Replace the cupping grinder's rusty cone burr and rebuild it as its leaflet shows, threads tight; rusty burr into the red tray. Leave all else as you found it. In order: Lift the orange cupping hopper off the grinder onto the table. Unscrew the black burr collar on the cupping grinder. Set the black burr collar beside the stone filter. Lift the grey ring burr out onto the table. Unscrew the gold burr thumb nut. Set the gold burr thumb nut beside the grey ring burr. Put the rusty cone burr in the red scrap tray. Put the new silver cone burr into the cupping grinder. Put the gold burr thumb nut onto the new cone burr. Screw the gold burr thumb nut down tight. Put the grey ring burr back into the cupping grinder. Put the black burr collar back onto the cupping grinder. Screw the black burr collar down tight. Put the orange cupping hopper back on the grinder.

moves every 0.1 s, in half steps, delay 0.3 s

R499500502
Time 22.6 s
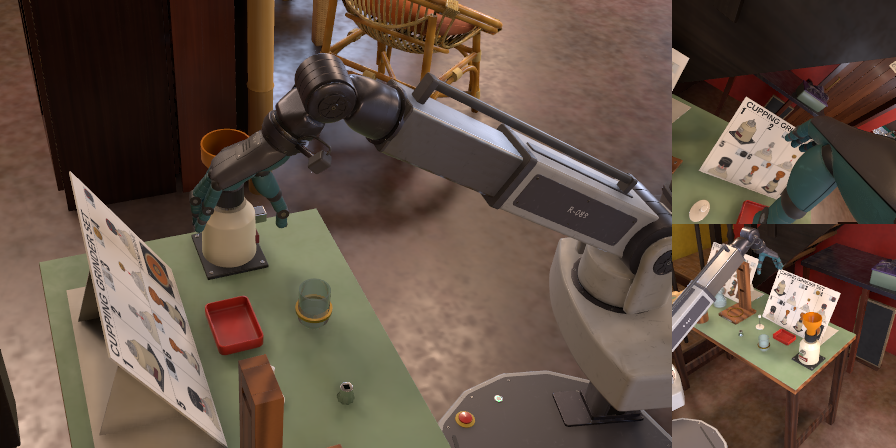C540 R478693477500600500401500486093t515490622i521603619m504605623r487605619l472601598e526655492

hold
Ri501500500r500493502l500498501
Ri502500500m501500500r500464501l501481507
Rm502500500r501442485l504457503
Rm502500500r503441464l509441481
Ri501500500r504464462l509453467
Rr503485473
Rl503494489
Rr500499495l501499498
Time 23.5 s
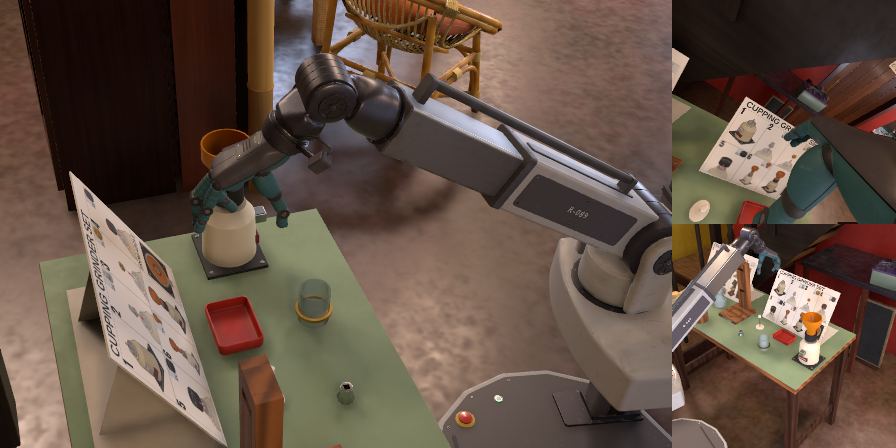C540 R479693477500600500401500486093t515490622i523603619m506605623r489546606l475556601e526655492

Rl501499498
Rl501500497
Rl501500498e499500502
Rr500500499l501500499e500498500
R497502501l501500499
Re500500500
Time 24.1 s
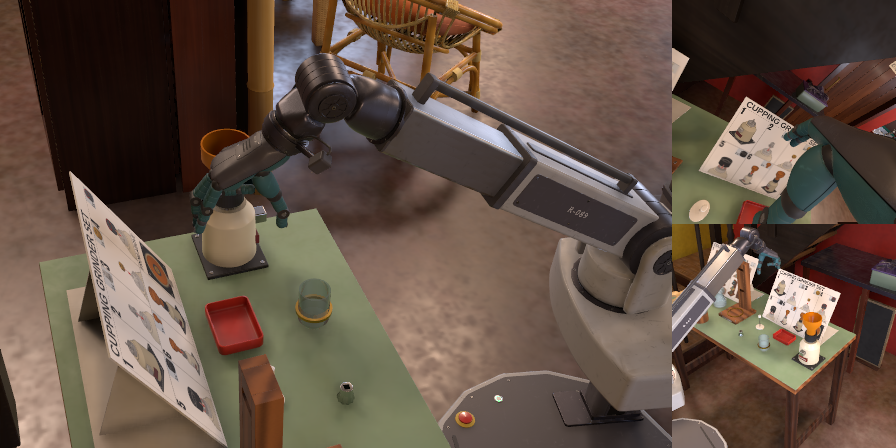C540 R479693477500600500401500486093t515490622i524603619m506605623r491532579l481532572e526655492

Re500500500
R498500503e502496501
Re502496501
Re503496499
R499502502e502496501
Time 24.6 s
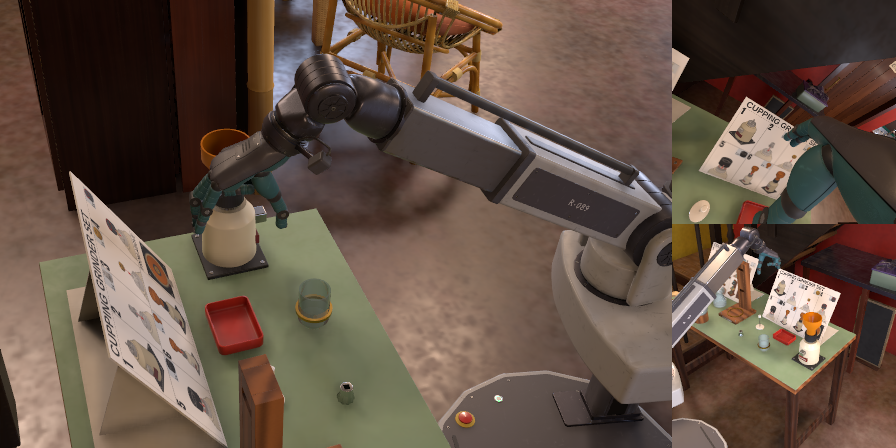C540 R478693477500600500401500486093t515490622i524603619m506605623r491532578l481532571e526655492

Re502498501
Re502496501
Re502496501
Re502494501
Re502494501
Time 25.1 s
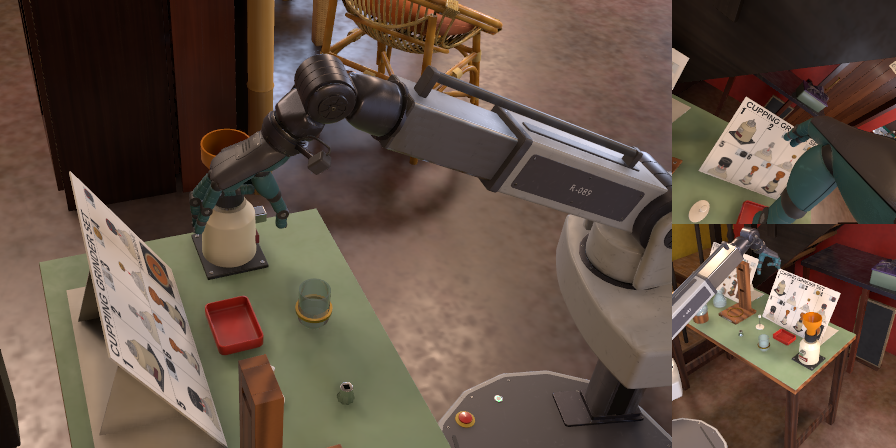C540 R478693477500600500401500486093t515490622i524603619m506605623r491532578l481532571e526654492

Re502494501
Re502494501
Re502494501
Re502494501
Re502494501
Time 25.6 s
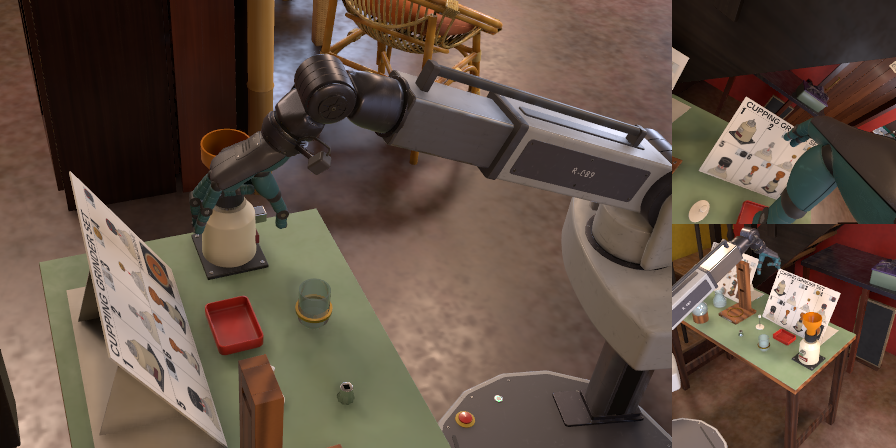C540 R478693477500600500401500486093t515490622i524603619m506605623r491532578l481532571e527652492

Re502492501
Re502494501
R497498501e501492498
Re500494500
Re499496502
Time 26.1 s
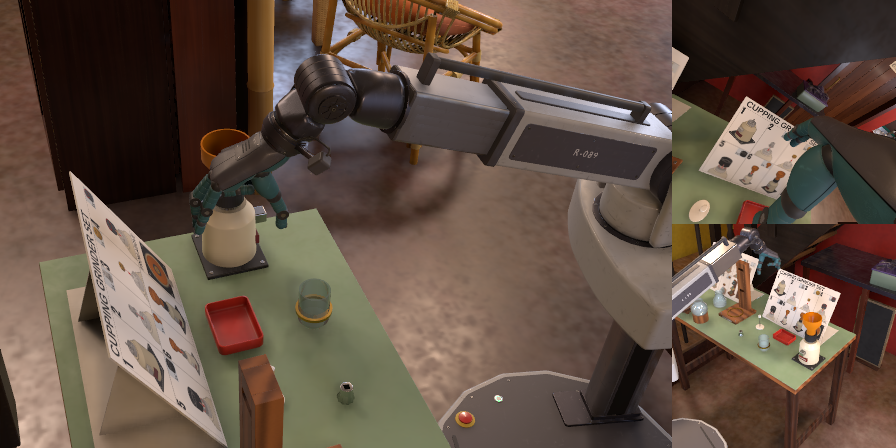C540 R479693477500600500401500486093t515490622i524603619m506605623r491532578l481532571e528651493

Re502494501
Re502494501
Re502496501
Re502496501
Re501496503
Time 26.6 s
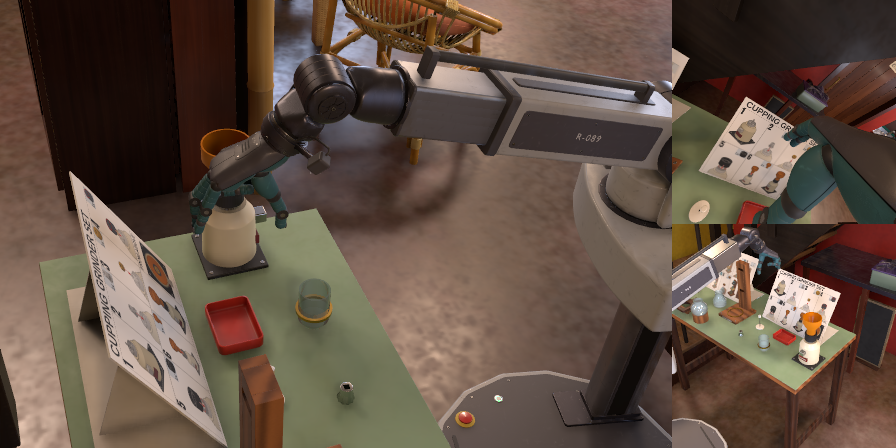C540 R478693477500600500401500486093t515490622i524603619m506605623r491532578l481532571e528649493

Re502496501
R499498502
hold
hold
hold
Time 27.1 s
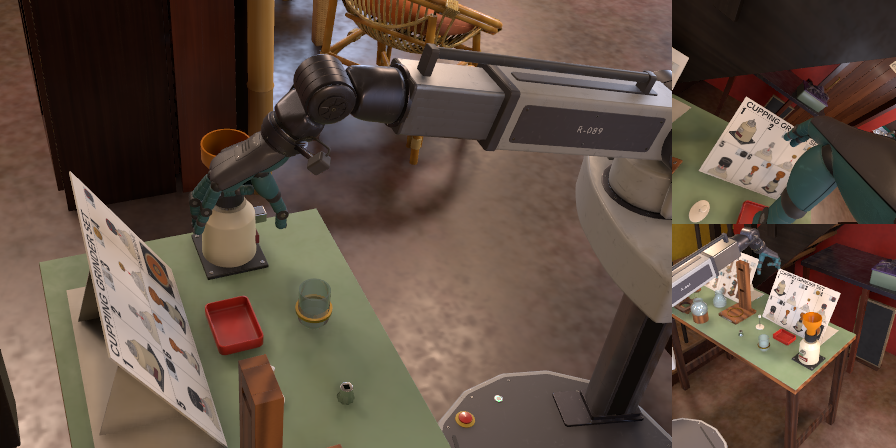C540 R478693477500600500401500486093t515490622i524603619m506605623r491532578l481532571e528648493

hold
B500500498
B501500488
B503501473
R496500502 B504501458
B505501446
B505502437
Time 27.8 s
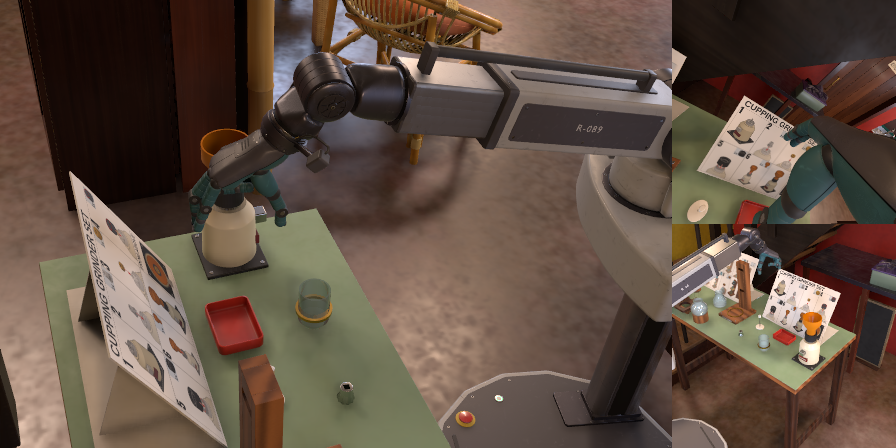C540 R478693480500600500401500487093t515490622i524603619m506605623r491532578l481532571e528648495

B506502431
B507501430
B506501431
B505502438
B505502449
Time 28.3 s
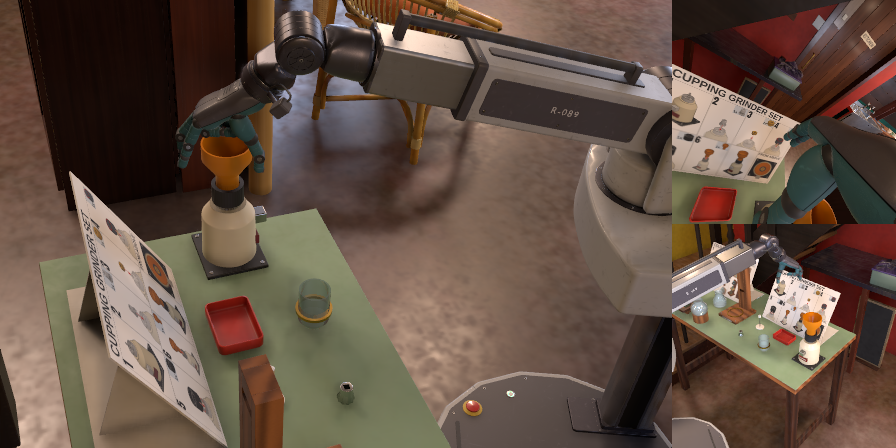C540 R468693516500600500400500508093t515490622i524603619m506605623r491532578l481532571e520648521

B504501461
B502500477
hold
hold
hold
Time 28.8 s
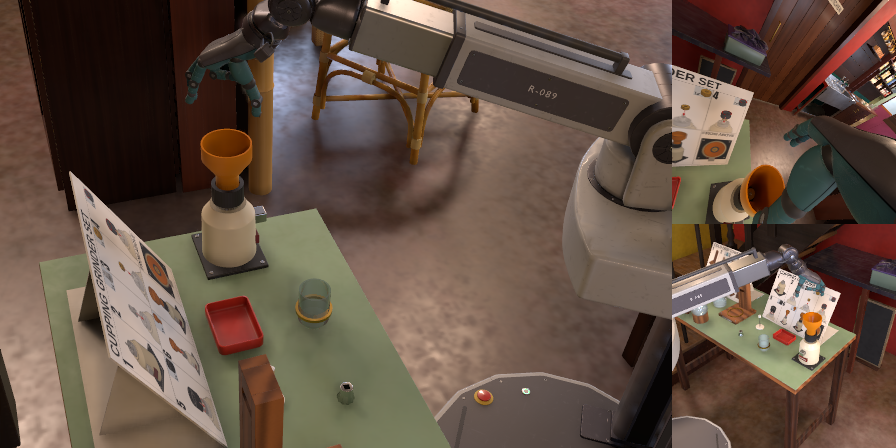C540 R465693555500600500404500528093t515490622i524603619m506605623r491532578l481532571e517648548

hold
R499516509 B500500500
R498532515500502500500
R498538520
R499532518500502500500
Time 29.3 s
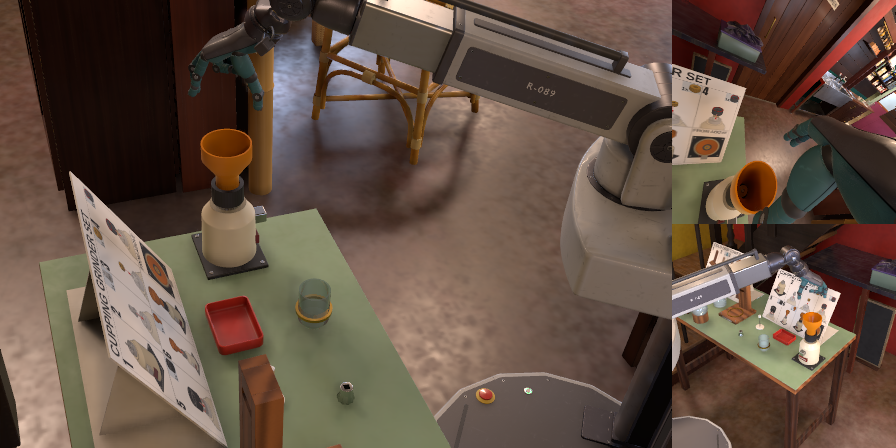C540 R466693558500600500405500530093t515490622i524603619m506605623r491532578l481532571e517648551

R499524513
R499518509500502500500
R500510504
R500504504
hold
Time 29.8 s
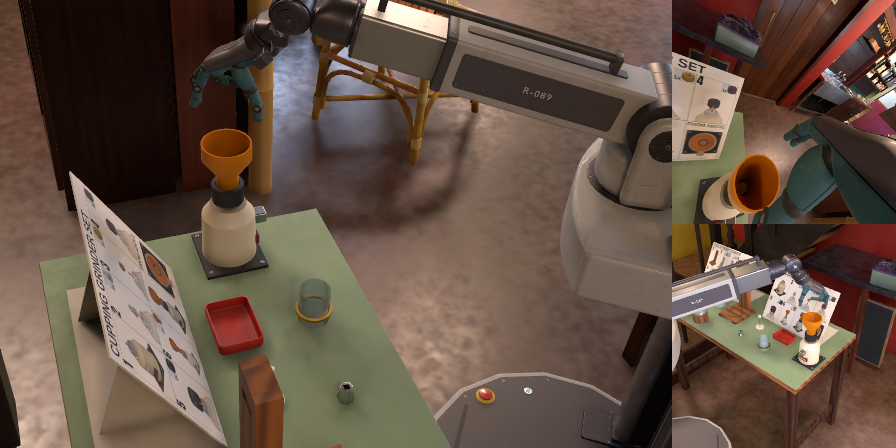C540 R465701562500600500405500531093t515490622i524603619m506605623r491532578l481532571e517655553

hold
R499500502
hold
hold
R499500502
hold
R498500503
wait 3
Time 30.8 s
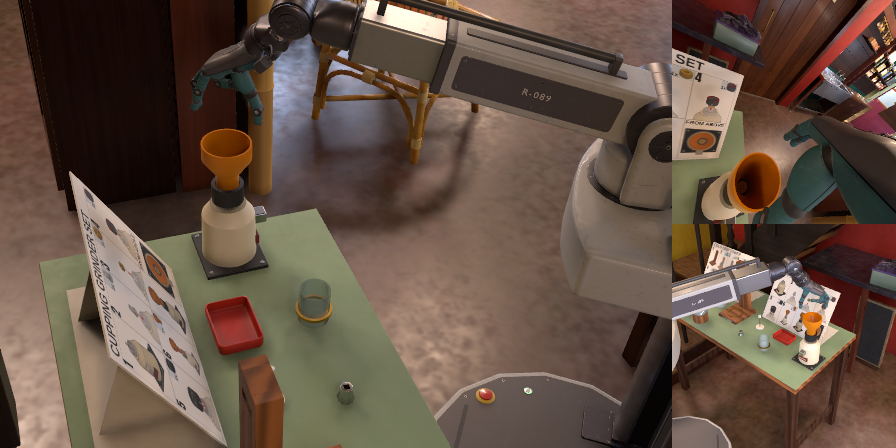C540 R465703562500600500405500532093t515490622i524603619m506605623r491532578l481532571e517656553

R499518502
R498538503
R498550503
R496554502t500502500i500499500m500498500
R499550502t500505500i500496501m500495500
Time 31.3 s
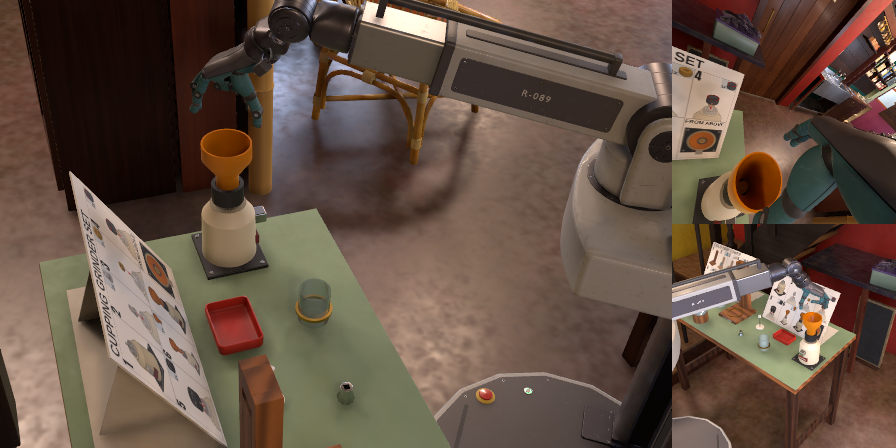C540 R465705562500600500405500532093t515490622i524603619m506605623r491532578l481532571e517657554

R499540502t500505500m500495500
R499530502t500505500m500495500
R499520502t500505500i500497501m500495500
R501512503t500499500i500494502m500495500
Rt500498500i500492502m500495500
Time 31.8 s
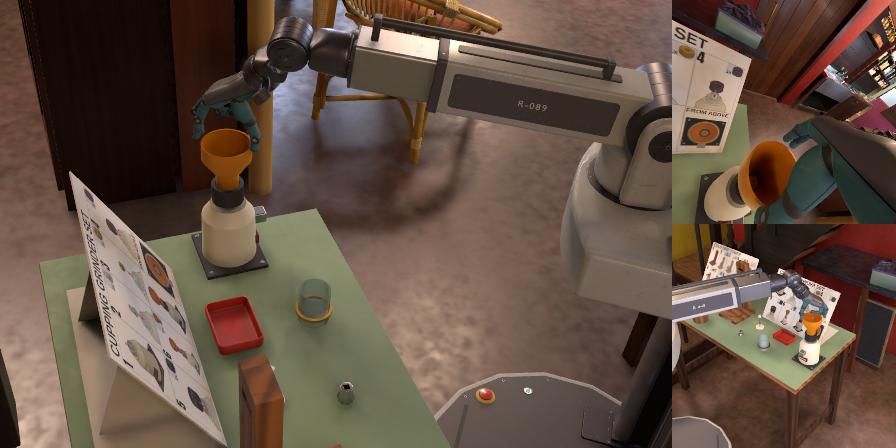C540 R465717562500600500405500532091t515494622i524600620m506601623r491532578l481532571e517668554

R499502502t500507500i500486502m500498500r500499499
Rt501519501i499484502m500496501r500499496l501500497
Rt501528500i499482502m500492501l502499496
R499502502t502529500i498481502m500491500r500499496
Rr500499496l502500496
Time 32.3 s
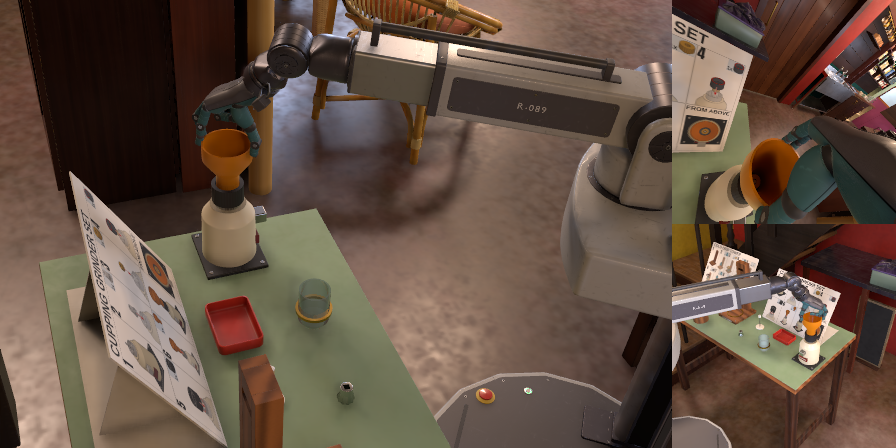C540 R465720562500600500405500532084t515495622i524594622m506595623r491531578l481532570e517671554

Rt503527500r500499496l502500496
R499500502r500499496l501500496
R501480503r500499496l501499496
R501460503
R507448500498506499500r500499496l501500496
R516448496497510501500
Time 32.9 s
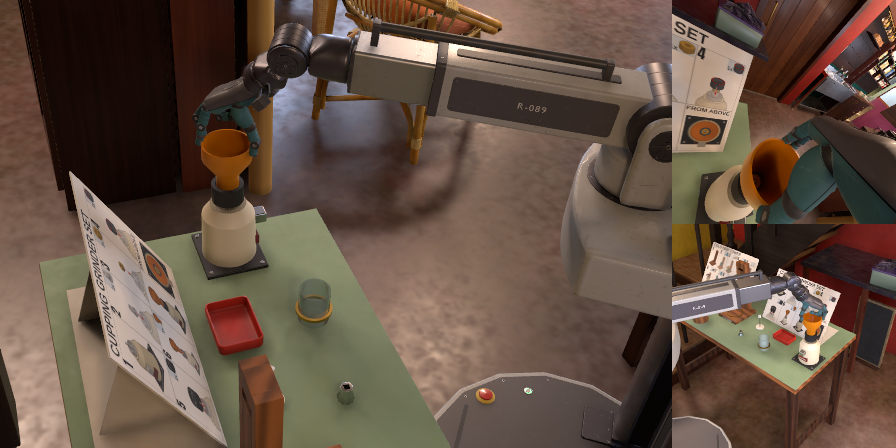C540 R465720562500600500405500532083t515496622i524594622m506594623r491530572l483531563e517671554

R541468485500518500500r500500496
R567494476500528500500
R583522469500540500500r500500496
R586544467501550498500
R584562468499556497500
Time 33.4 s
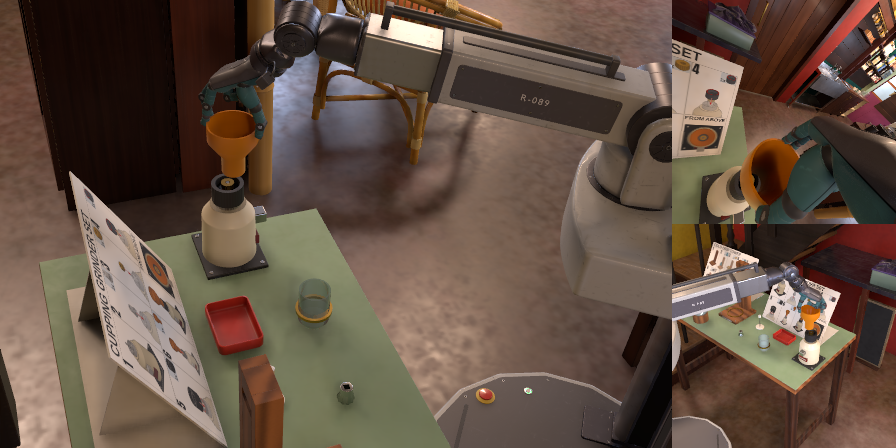C540 R469709561500600499408500539083t515496622i524594622m506594623r492529567l484531557e521661551

R577574471499558497500
R569582473501560498500
R561588475501560498500
R550596481499556497500
R541600485499552497500
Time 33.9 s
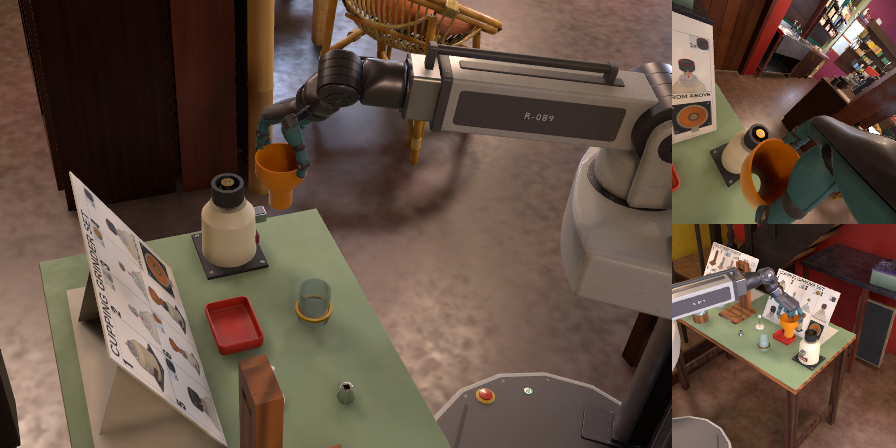C540 R492721552499600499435500576083t515496622i524594622m506594623r492528565l484531556e538672534

R528594491499542497500
R516584496499532497500
R508568498498522499500
R503552499498514499500
R500536500
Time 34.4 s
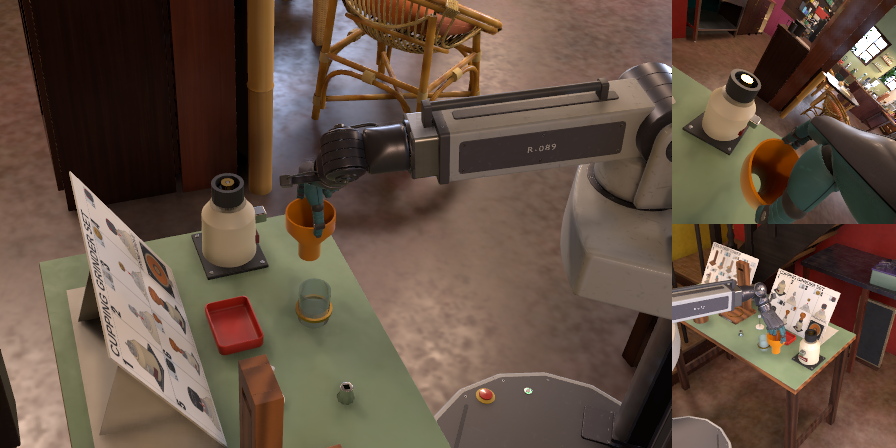C540 R505746547499600500478500598083t515496622i524594622m506594623r492528565l484531556e539692524

R499526502501502498500
R499514502
hold
hold
R499500502
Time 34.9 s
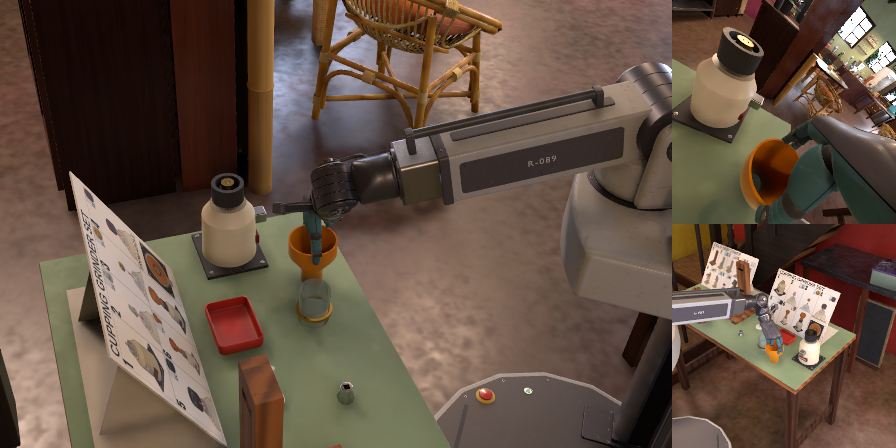C540 R506759546500600500490500600083t515496622i524594622m506594623r492528565l484531556e536703522

hold
Rt503528500i498482501
hold
Rt502524500i498485501m501494500
R498502503t501510501i500494501m500497500r500500499l500500501
Rt499500500i500501500m500501500r500500499l500500499
Rt500499500r499500500l501500500
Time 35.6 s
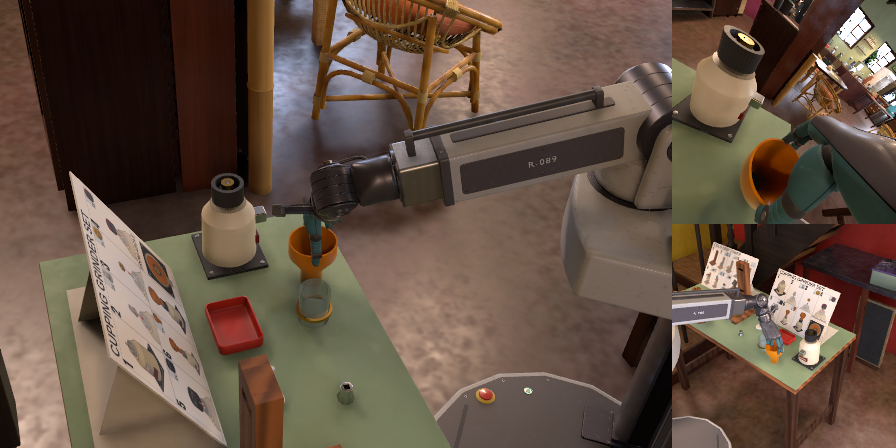C540 R506759546500600500490500600082t515496622i524594622m506594623r492528565l484531556e536703522

Ri500500501m500501500r499500500l501500500
Rt500499500i500500501r501500500l500500501
R501502503t500498500i500501500m500502500r501500500
Rt500495500i500505498m500507500r500500502l500500502
R499502502i500509497m500509500r499501506l500500508
Rt500498500l499500506
R499498502i500503499r500500505l499501509
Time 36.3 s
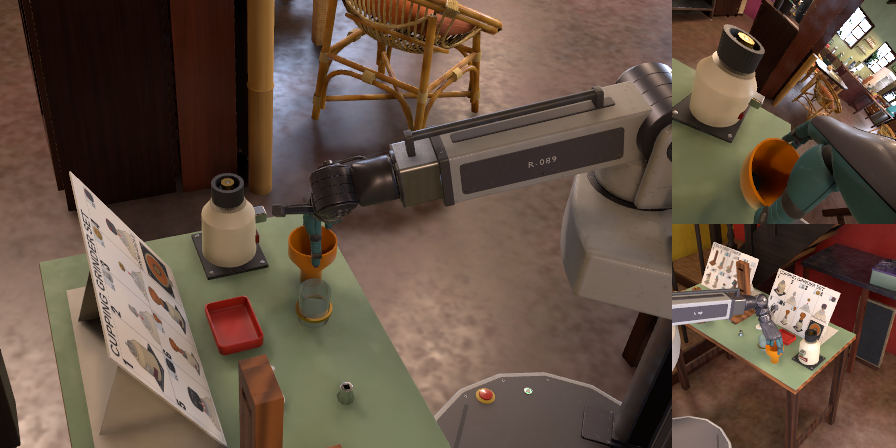C540 R506760546500600500490500600089t515493622i524597621m506597623r492528566l483531556e536703522

R498482503i500499500r500501503
R498464503t500501500i500497501m501500500r500502506l500502507
R495454504500502500500t500505500i500495502m501496500
R489450507500506500500t500508500i500493502m500492500l500501503
R468448516500516500500t500510500i500491503m500490500
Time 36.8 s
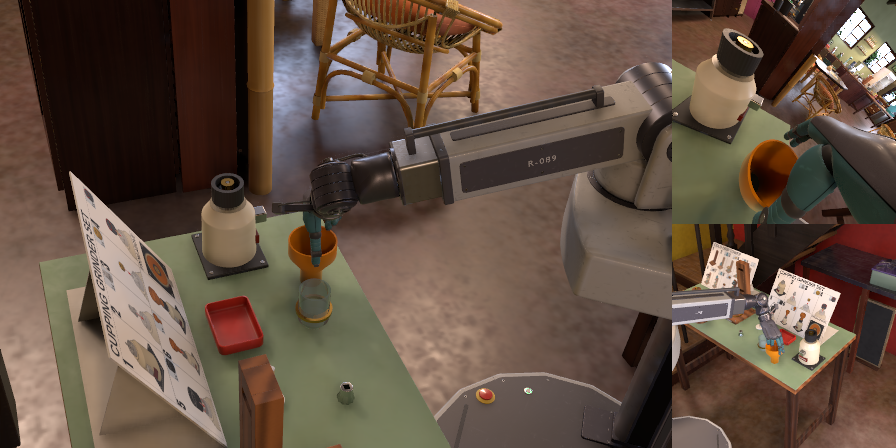C540 R506757546500600500490500600093t515490622i524604619m506605623r492530574l482531567e536702522

R444448525500526500500t500510500i500492502m500490500
R424450532500536500500t500505500i500493502m500496500
R414454536500544500500t500504500i500498501m500496500
R409458537500548500500t500501500i500497501m500499500
R408462539500548500500t500512500i499492501m500494500r500500497l501500499
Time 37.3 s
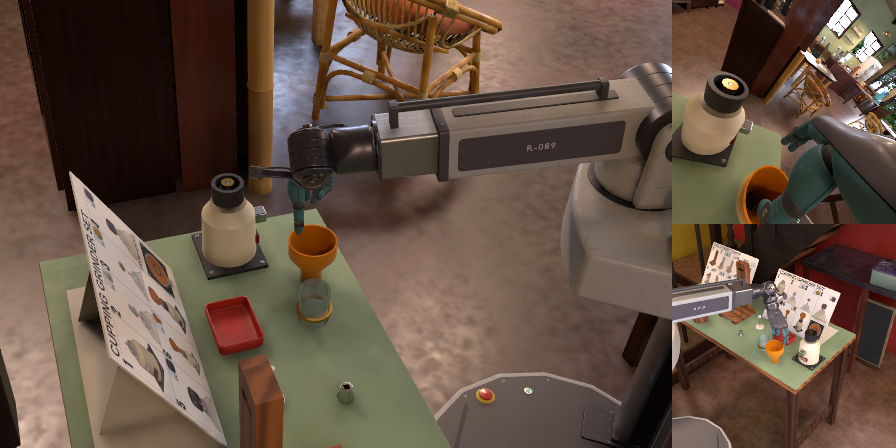C540 R499745549500600500502500600078t515501622i524594622m506594623r492531578l482532570e527691524

R412472539500542500500t499500500i500499500m500499500r500500499l500500501
R417480535500534500500t500498500l500500501
R437496528500524500500
R461514519500514500500t500499500i500498500m500499500
R481530510t500504500i500494501m500495500
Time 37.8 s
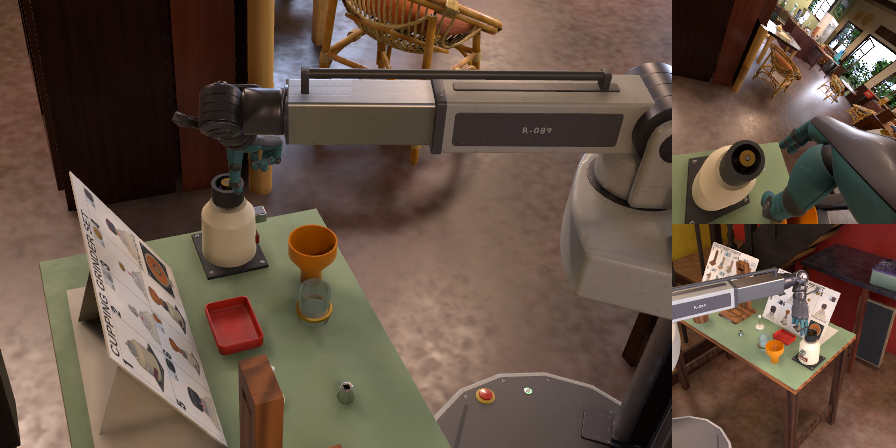C540 R473733559500600500545500589065t515508622i524587623m506589623r492531578l482532570e492682533

R494540503t500505500i500493501
R501536503t500505500i500496500m500495500
R501528503i500500499m500495500
R501518503t500502500i500500499m500495500
Rt500497500i500497500m500494500
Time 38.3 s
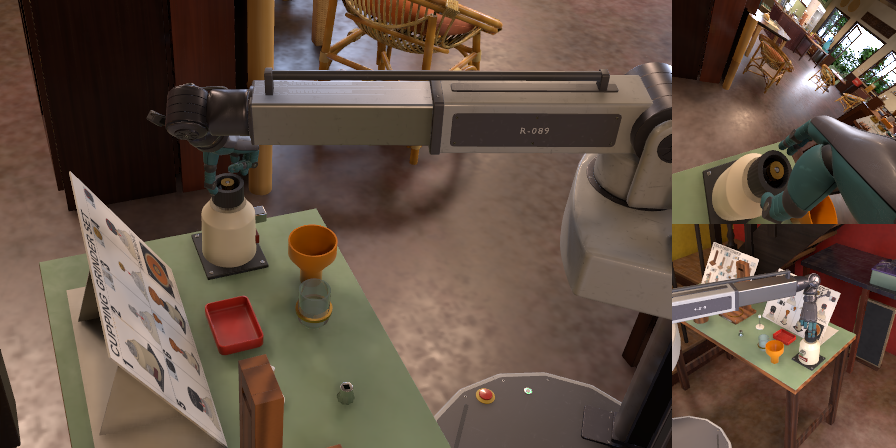C540 R465740562500600500553500585060t515509622i524583624m506585623r492531578l482532570e478686537

Ri500493500m500499499
R499502502
Rt500506499i499498500m500497499
Rt501524497i499490500m500488498r500499497l501500498
Rt503537490i498482498m499481495r500499496l502499496
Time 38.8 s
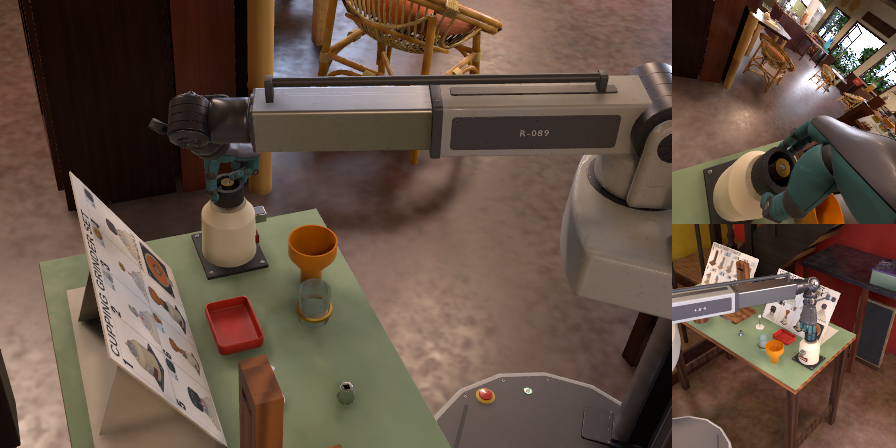C540 R466743562500600500553500585058t515508622i524580623m506581623r492531578l482532570e479690537

Rt504542487i498477496m499477493r500499496
Rt504540487r500499496l502499496
R499500502500492500500t504541486i498476496m500476493r500499496l501499496
R499500502500480500500r500499496l501499496
R499500502499462502500r500499496l501499496
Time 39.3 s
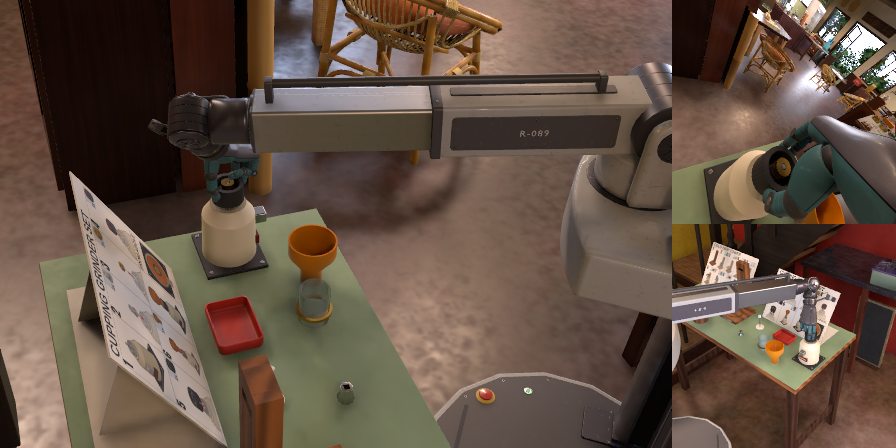C540 R466743562500600500553500585052t515513622i524580623m506579623r492530574l483531566e479690537

R498500503499442502500i498475496r500499496l501500497
R496500502500422500500t499540486r500499496l501500497
R495502501500404500500r500499496
R495502501501396503500
R497502501501396503500t501540486r500500497l500501499
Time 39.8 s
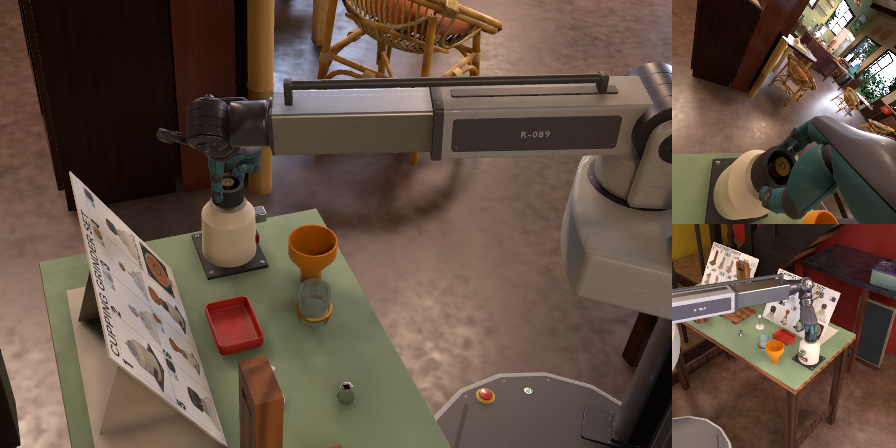C540 R466743562500600499522501597051t520513623i523580623m505578623r492529569l484530560e486690535

R497502501501398503500
R497502501499398502500
R499502502499398502500i498476496r499501498
R499502502499398502500
R498502499499398502500
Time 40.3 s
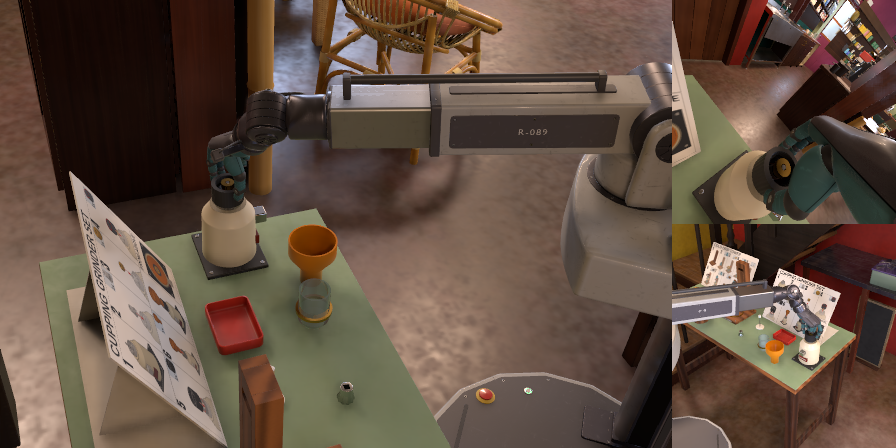C540 R465743562501600500433501575051t513513623i524580623m506580623r492528565l483531557e509689541

R498502499499398502500
R500502500499398502500t506540486r500500498
R500502500497398501500
R498502499497396498500
R498502499497396498500
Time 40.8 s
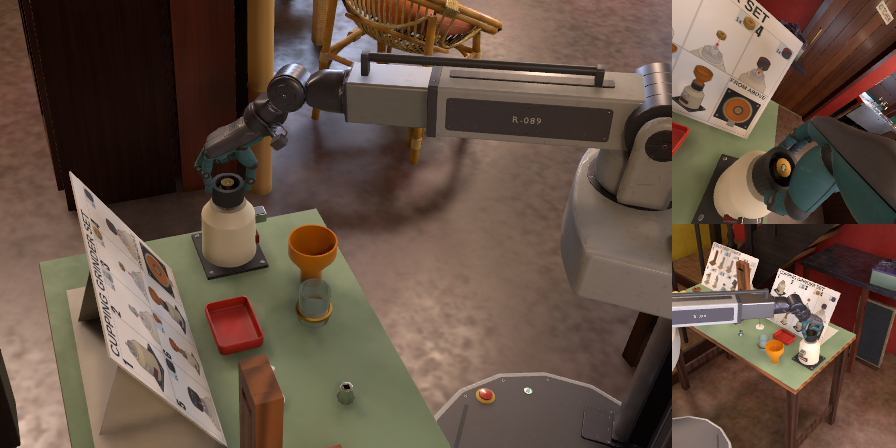C540 R465743562500600501401500489051t513513623i525579623m507580623r492529565l483531557e517689561

R501502498498396499500
R501502498498396499500
R501502498497396498500
R501500498498398496500
R503500499499414497500
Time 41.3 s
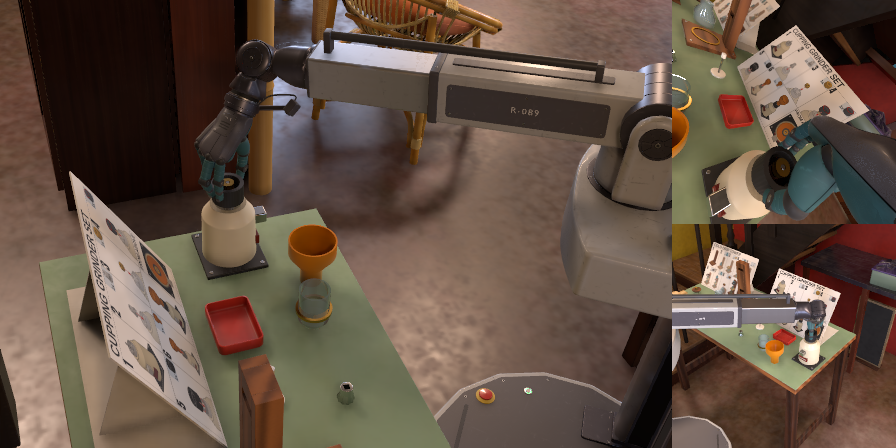C540 R465743562499600501452501412051t515513623i525579623m507579623r492529565l483531557e501689579

R503500499499434497500t504536489i497479497m499479494
R503500499500462496500t501516497i499491499m500491498r500500499
Rt499500500i501500500m500501500r500500501l501500500
R502500501499500497500t499500500i501500500r499500500l499500500
R502502501499506497500t499500500i500501500m500501500r500500499l499500500
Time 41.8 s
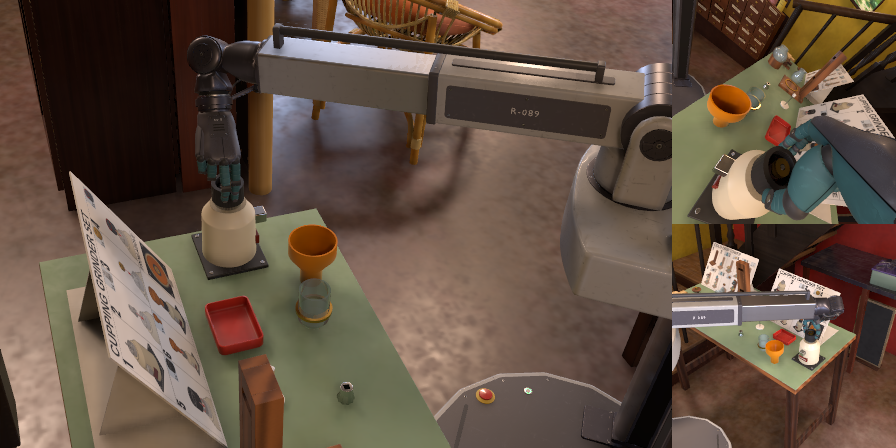C540 R465743562498600500522500403051t516513623i524580623m506579623r492529565l483531557e480690581

R502500501499522497500i500501500m500501500r500500499l501500500
R500500500498544499500t500499500i500502500m500502500l501500500
R499500502500572500500t501496499i500506500m500506500r500500503l500500502
R501500503500592500500t501494499i499508500m500508500r500499505l500501505
R501500503499602502500i499508500m500508500r499502509l500499507
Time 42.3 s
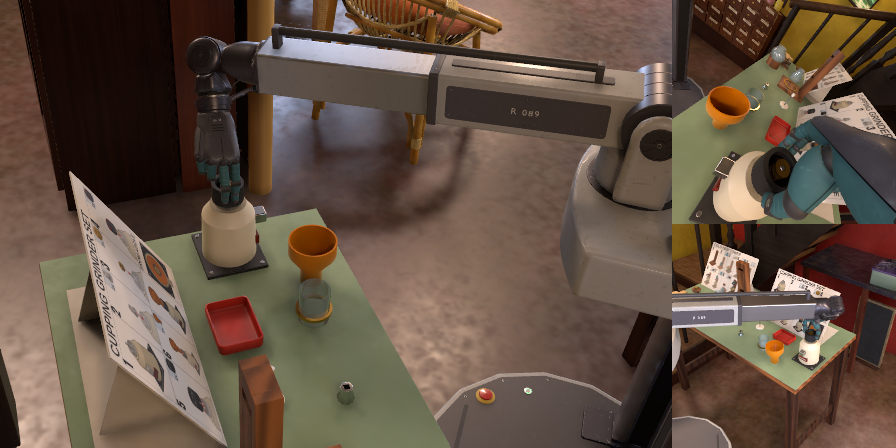C540 R465743561500600500516500401057t514509623i525581623m506581623r492529565l483531557e480690581

R499498502499604502500t500498500i499503500m500504500r499501505l500499507
R499498502500606500500t500501500r500501503l500501505
R501500503500608500500r500501503l500502505
R501500503501606503500r500501503l500502505
R501500503501606503500t500501500r500501503
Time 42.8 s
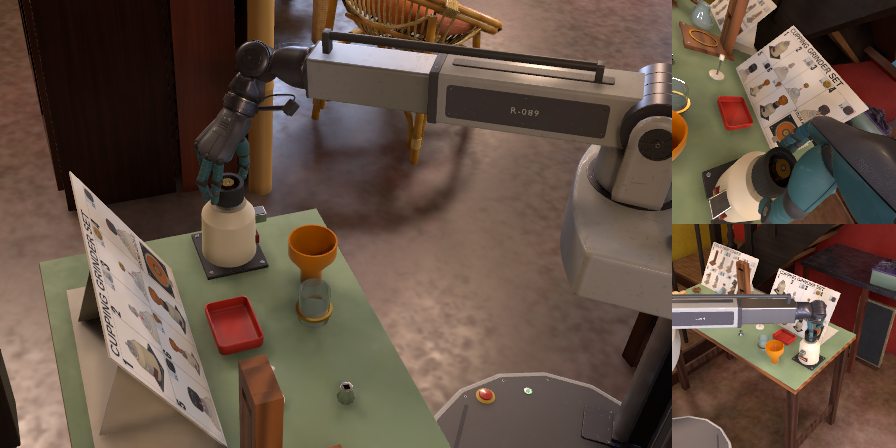C540 R465743562501600500435500424072t515503622i524590623m506590623r491529573l482530564e501690579

R499500502502606501500r500501502
R499500502502606501500l500501502
R499498502502606501500
R499498502503606499500l500500501
R499498502503606499500
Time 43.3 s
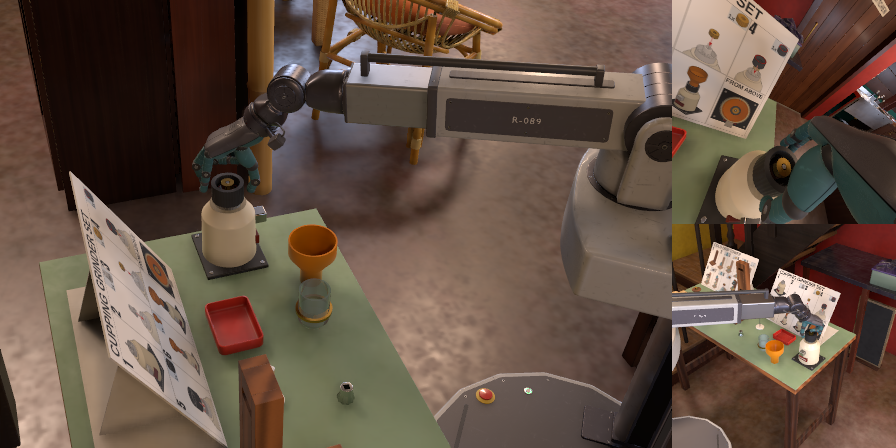C540 R465743562501600499401501513070t515505622i524590623m506590623r492531578l482532569e517689561

R498500503503606499500t500501500m500499500
R500500504503608499500t500504500i500497500m500496500
R501500503504606498500t500505500i500496500m500495500
R499498502502606497500i500495500m500495500
R499498502501604498500t500503500i500494500m500495500
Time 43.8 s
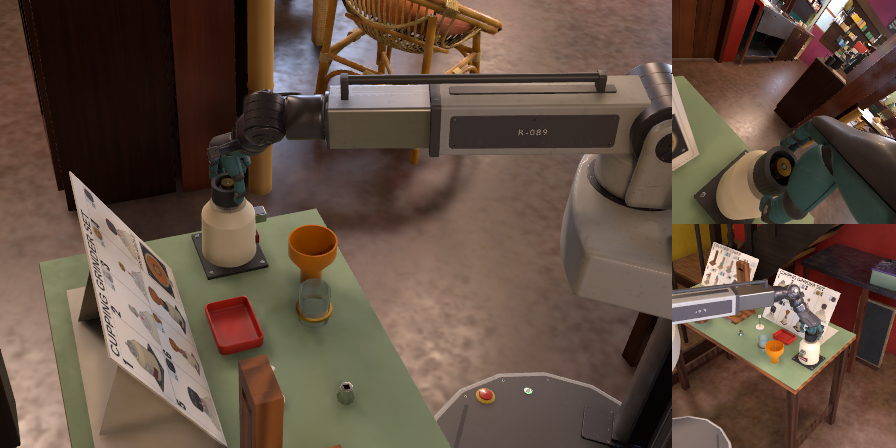C540 R465743562500600498455502589069t515505622i524590623m506590623r492531578l482532570e508689541

R499500502501590498500i500494500m500495500
R501500503500572496500t500502500i500494500m500495500
R501498503500542496500t500498500i500499500m500495500
R499498502499516497500t501511499i499494500m500494499r500499498l501500499
Rt502528495i499485499m499486497r500499496l501499497
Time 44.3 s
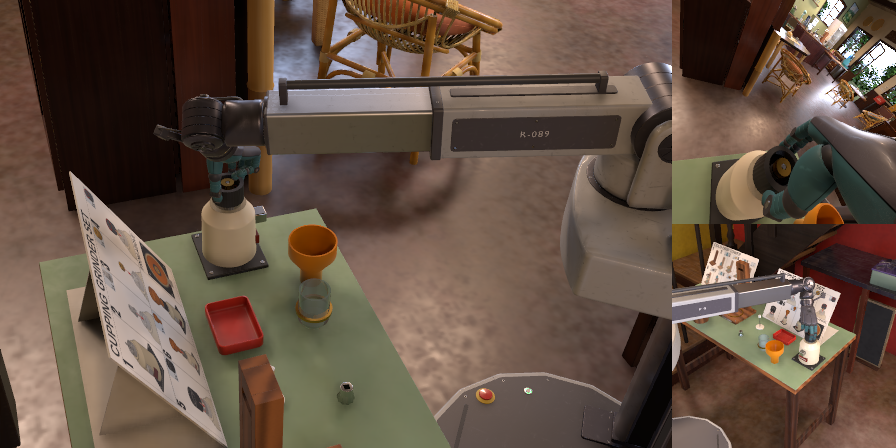C540 R465743562498600499537501593057t515510622i524582623m507583623r492531578l482532570e484690536

Rt504541487i498477497m499478493l502499496
R502498501500498500500t503538488i498478497r500499496l502499496
R501498503500480500500t503535490m500480494r500499496l502499496
R499498502500456500500t502531491i498481497m500482495r500499496l501499496
R499500502500430500500t502529493i498482498m500483496r500499496l501499496
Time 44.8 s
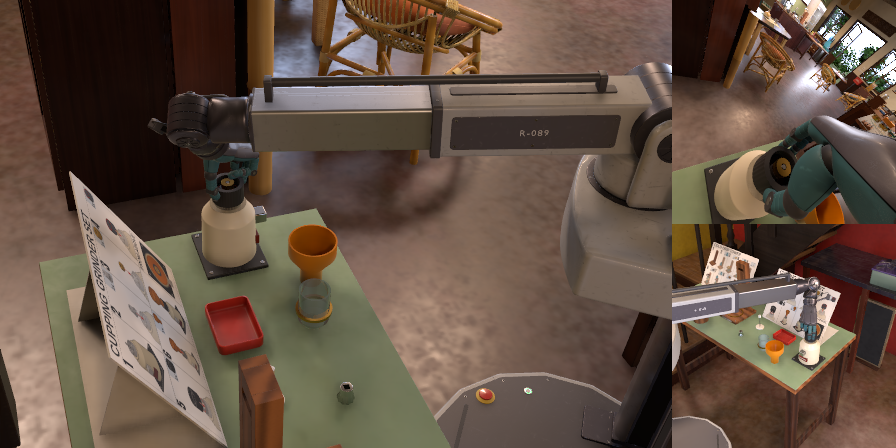C540 R465743562500600499553501584051t515513622i524580623m506580623r492531575l483531567e478690537

R499500502502408501500t502527493i498483498m500484496r500499496
R499500502501396503500t502526493i498484498r500499496l500500498
R499500502499394502500t502525494m500485497r500499496l500501498
R499500502502394501500i498485498r500499496
R497500501501394503500t501524494r500500496l500501498
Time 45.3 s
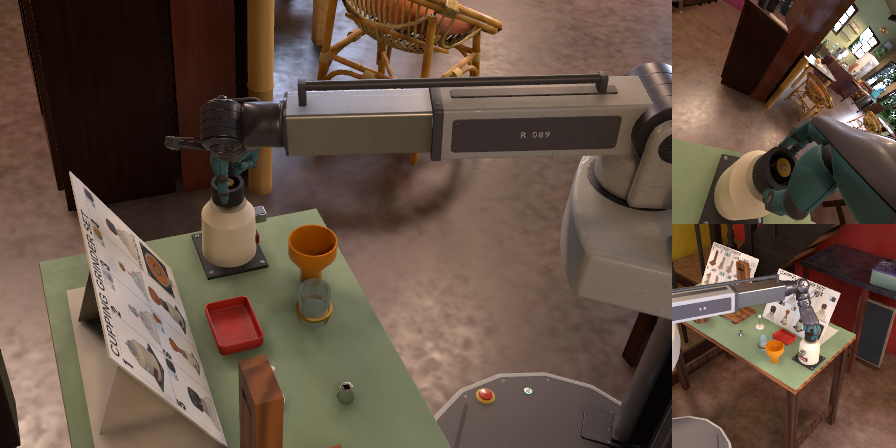C540 R465743562500600499497501600052t515513622i525580623m506580623r492529570l484530561e491690535

R498500499499394502500
R499500502499394502500r500500497
R499500502498394503500t502523495r500500497
R499500502498394503500i498485499
R500500500499396502500m500486497r499501498
